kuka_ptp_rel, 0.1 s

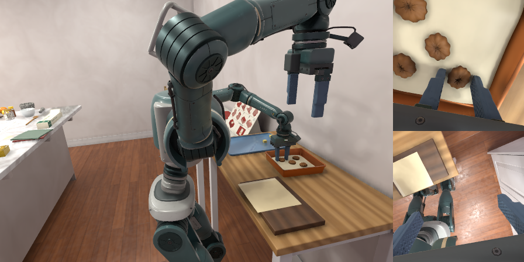R joints 6 136 28 106 -35 102 -148, 294 -295 432, 0 0 -100, 0 -100 0, 110. L joints 92 43 -110 95 -90 71 -32, 481 219 31, 0 0 -100, -99 -11 0, 37. Torso joints 437. Base. Camera 32 -795 563, 3 94 -33, 100 -5 -5

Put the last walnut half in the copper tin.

R: PTP_REL {A1 0.08, A2 -0.05, A3 -0.02, A4 0.06, A5 -0.01, A6 0.02, A7 0.02}
L: PTP_REL {A1 1.48, A2 0.54, A3 0.75, A4 0.86, A5 0.98, A6 1.67, A7 0.01}
L: GRIP(44.5)
